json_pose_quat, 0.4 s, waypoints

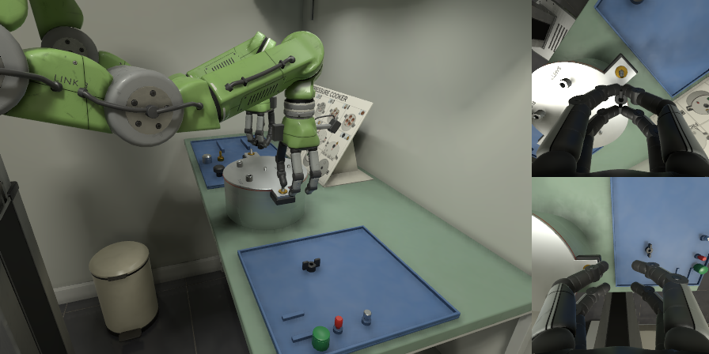R 468 -100 167, 0 0 -100, -13 -99 0, 32, tips 18 -24 146, 18 24 146, -18 23 147, -18 -24 146. L 524 205 168, -1 0 -100, 80 60 0, 0, tips 18 9 145, 18 -6 146, -18 -7 146, -18 8 145. Base. Camera 141 -639 465, 39 83 -41, 90 -43 -1
{"right": {"position": [0.468, -0.100, 0.167], "rotation": [0.002, -0.998, 0.063, 0.002], "gripper": 0.032, "thumb": [0.018, -0.024, 0.146], "index": [0.018, 0.024, 0.146], "middle": [-0.018, 0.023, 0.147], "ring": [-0.018, -0.024, 0.146]}, "left": {"position": [0.524, 0.205, 0.168], "rotation": [0.002, -0.450, -0.893, 0.001], "gripper": 0.000, "thumb": [0.018, 0.009, 0.145], "index": [0.018, -0.006, 0.146], "middle": [-0.018, -0.007, 0.146], "ring": [-0.018, 0.008, 0.145]}, "base": [0.000, 0.000, 0.000]}

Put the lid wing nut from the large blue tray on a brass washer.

{"right": {"middle": [-0.018, 0.024, 0.146]}, "left": {"position": [0.513, 0.219, 0.165], "thumb": [0.018, -0.019, 0.127], "index": [0.018, 0.033, 0.114], "middle": [-0.018, 0.033, 0.115], "ring": [-0.018, -0.032, 0.116]}}
